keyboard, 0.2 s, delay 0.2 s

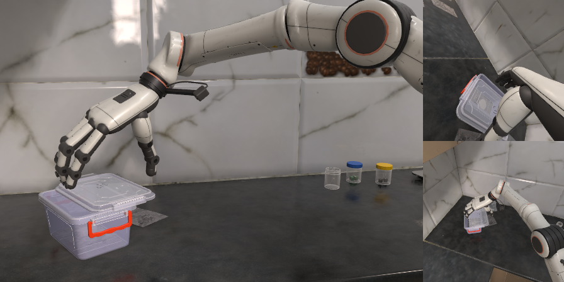R -204 261 852, -19 98 9, -76 -8 -65, 136, tips 21 -26 169, 30 159 171, 6 159 172, -18 160 167, -39 154 141. Camera 395, 0 22 98, 100 0 0

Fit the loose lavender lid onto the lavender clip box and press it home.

> x1
